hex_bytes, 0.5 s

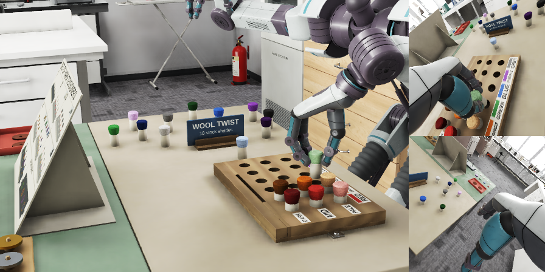R 19 210 2046, 0 100 0, -83 0 -55, 119, tips 21 -14 152, 30 130 154, 6 130 155. L 220 429 1195, 0 100 1, 89 1 -46, 17, tips 21 -39 153, 33 -75 155, 9 -76 155. Base. Camera 1366, -1 30 95, 100 4 0

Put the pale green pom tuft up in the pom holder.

800800800800800800000800800800800800800800800800800800927800800800FC27EE83E8108097E480A8067E3810800800800
